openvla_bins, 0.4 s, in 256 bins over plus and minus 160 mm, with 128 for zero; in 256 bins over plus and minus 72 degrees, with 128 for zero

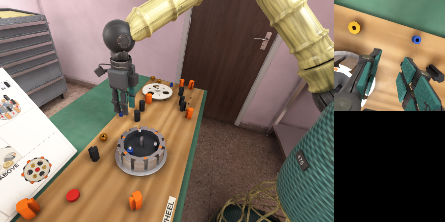R -152 -20 579, -9 80 60, 30 -55 78, 38. Camera 463, 10 -79 -60

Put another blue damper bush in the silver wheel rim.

112 120 166 124 158 151 86
